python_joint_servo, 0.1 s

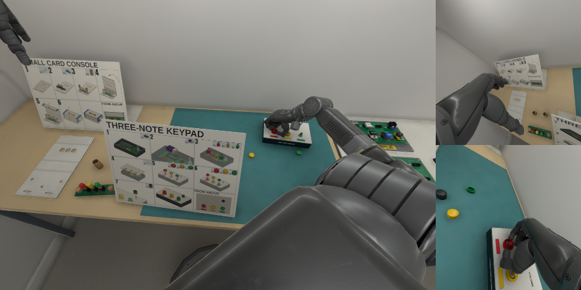R joints -20 53 25 88 75 -57 -35, 348 -556 38, 0 0 -100, 98 21 0, 12, tips 17 28 107, 18 65 108, 6 44 74, -10 40 66, -22 39 60. L joints 88 1 -33 65 27 -109 31, 602 59 467, 0 0 -100, -100 0 0, 96, tips 15 12 123, 21 -106 124, 4 -106 125, -13 -107 122, -28 -104 102. Torso joints 360. Base. Head -35 52. Camera 55 -46 643, 50 -35 -80, -57 -82 0
right.servo_j([-0.342, 0.919, 0.429, 1.530, 1.313, -0.992, -0.612])
right.gripper.move(0.012)
right.move_thumb(0.017, 0.028, 0.107)
right.move_index(0.018, 0.065, 0.108)
right.move_middle(0.006, 0.044, 0.074)
right.move_ring(-0.010, 0.040, 0.066)
right.move_little(-0.022, 0.039, 0.060)
left.servo_j([1.539, 0.018, -0.574, 1.137, 0.469, -1.894, 0.536])
left.gripper.move(0.096)
left.move_thumb(0.015, 0.012, 0.123)
left.move_index(0.021, -0.106, 0.124)
left.move_middle(0.004, -0.106, 0.125)
left.move_ring(-0.013, -0.107, 0.122)
left.move_little(-0.028, -0.104, 0.102)
torso.move(0.360)
base.move(0.000, 0.000, 0.000)
head.move(-0.612, 0.912)

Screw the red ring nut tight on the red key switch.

right.servo_j([-0.375, 0.884, 0.448, 1.611, 1.134, -0.949, -0.332])
right.gripper.move(0.010)
right.move_thumb(0.017, 0.029, 0.105)
right.move_index(0.018, 0.063, 0.106)
right.move_middle(0.006, 0.044, 0.073)
right.move_little(-0.022, 0.039, 0.059)
left.servo_j([1.539, 0.018, -0.574, 1.138, 0.469, -1.894, 0.536])
